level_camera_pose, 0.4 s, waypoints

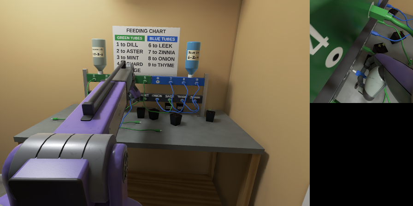R -151 295 1041, -47 80 37, 87 50 2, 0, tips 19 36 105, 20 57 103, 7 31 74, -8 28 69, -17 29 62. Base. Camera 402, 1 28 96, 100 -3 0
R462574510453580537587550502000t500500500i500500500m500500500r500500500l500500500 B500500500

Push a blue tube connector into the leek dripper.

R462574512453580537587550502001t502518485i503483487r500500497l501500502
